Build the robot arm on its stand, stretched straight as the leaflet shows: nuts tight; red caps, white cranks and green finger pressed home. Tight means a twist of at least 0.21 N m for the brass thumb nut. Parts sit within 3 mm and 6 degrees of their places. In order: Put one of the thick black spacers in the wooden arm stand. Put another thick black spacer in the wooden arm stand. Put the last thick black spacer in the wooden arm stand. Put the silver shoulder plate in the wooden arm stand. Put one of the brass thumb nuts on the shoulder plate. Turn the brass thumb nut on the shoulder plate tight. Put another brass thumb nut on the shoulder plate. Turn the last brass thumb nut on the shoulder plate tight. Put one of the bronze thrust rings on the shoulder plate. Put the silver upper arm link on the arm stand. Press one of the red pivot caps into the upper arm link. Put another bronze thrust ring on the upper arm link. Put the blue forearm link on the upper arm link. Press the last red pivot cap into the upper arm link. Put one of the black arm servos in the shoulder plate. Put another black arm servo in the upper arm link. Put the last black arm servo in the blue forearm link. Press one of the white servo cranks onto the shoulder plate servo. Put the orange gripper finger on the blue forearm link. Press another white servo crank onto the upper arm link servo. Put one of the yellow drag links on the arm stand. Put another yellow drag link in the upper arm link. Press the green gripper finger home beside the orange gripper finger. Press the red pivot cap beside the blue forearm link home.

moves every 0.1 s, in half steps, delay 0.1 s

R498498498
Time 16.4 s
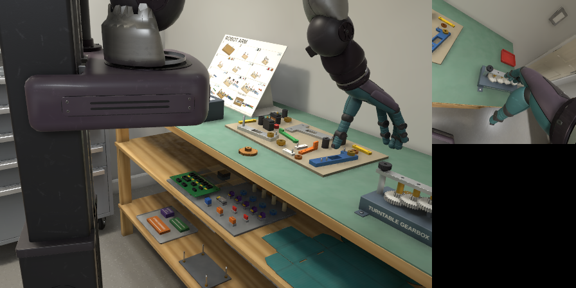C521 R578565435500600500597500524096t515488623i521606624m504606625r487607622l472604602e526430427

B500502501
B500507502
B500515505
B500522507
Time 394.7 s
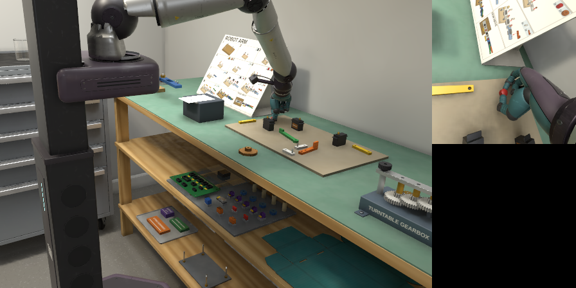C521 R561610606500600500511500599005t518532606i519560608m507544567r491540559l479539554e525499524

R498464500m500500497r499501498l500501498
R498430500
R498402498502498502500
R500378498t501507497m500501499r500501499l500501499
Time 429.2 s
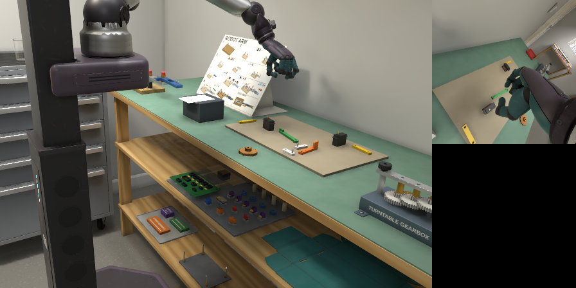C521 R562567584500600500584500446015t517526607i517568607m507543574r490540566l478539559e455478602

R605500403500530498500
R605500403500530498500
R605500403500530498500
R605500403502530500500
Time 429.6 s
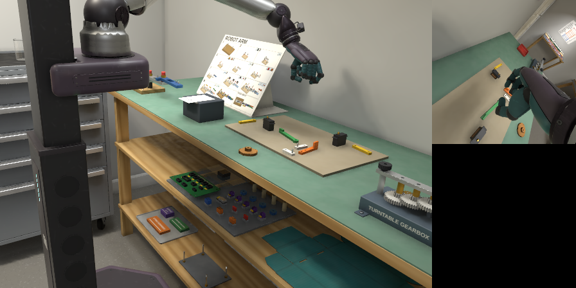C521 R580567569500600499574500432015t517526607i517568607m507543574r490540566l478539559e472486597

R605504403502528500500
R602516405500528500500
R587546417500524498500
R571578433500520498500e581594436
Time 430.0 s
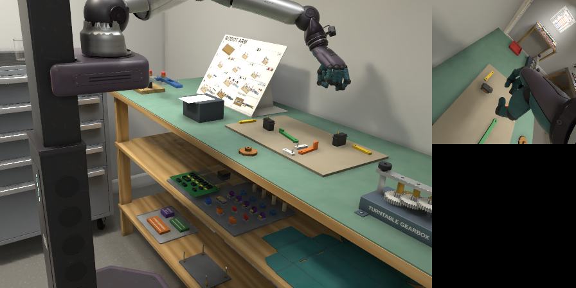C521 R597569554500600500562500421015t517526607i517568607m507543574r490540566l478539559e490494587

R543608457
R521622475502508500500
R507616489
R502596496
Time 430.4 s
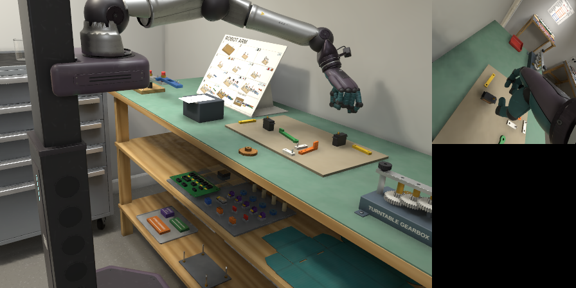C521 R605585547500600500555500417015t517526607i517568607m507543574r490540566l478539559e501508578

R498560498500500498500
R498530498
hold
hold
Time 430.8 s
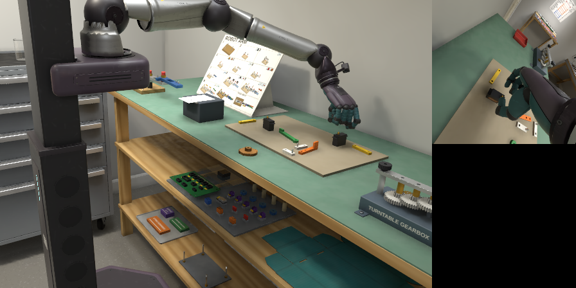C521 R605596547500600500555500417015t517526607i517568607m507543574r490540566l478539559e503516577

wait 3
R498498500
hold
hold
R496514498
R496528496
R496540496
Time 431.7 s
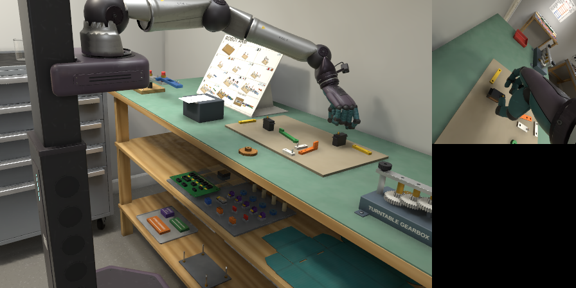C521 R605596547500600500555500417015t517526607i517568607m507543574r490540566l478539559e503516577

R498540496
R498530498
hold
hold
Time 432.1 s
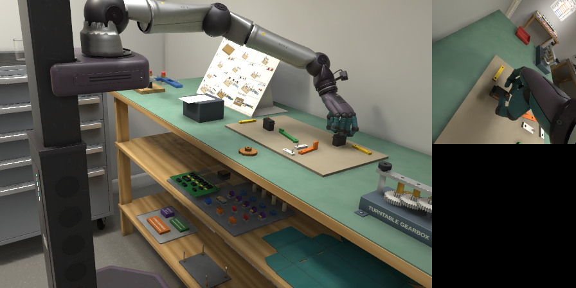C521 R604602547500600500555500417015t517526607i517568607m507543574r490540566l478539559e503520576

hold
hold
Rt500505500i500495501
hold
Ri500495500
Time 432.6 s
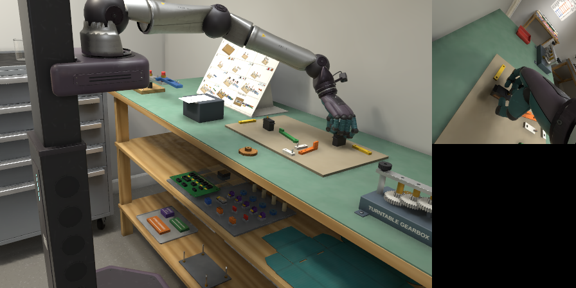C521 R604603547500600500555500417014t517527607i517567608m507543574r490540566l478539559e503521576

Ri501494500
hold
Rt500498499i500498499
Rt500502498i500497497m500500498r500500498l501501498
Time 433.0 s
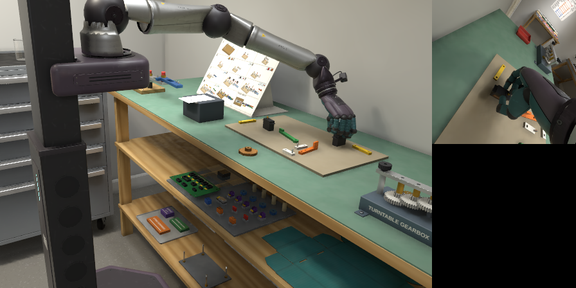C521 R604603547500600500555500417008t517530607i518562609m507543574r490540566l478539559e503521576

Rt501506497i501495496m500500497r500500497
Rt501507497m500500497l501500497
Rt501508497i502492497m500500497r500500497l500500498
Rt500507497m500500497r500500497l500500498
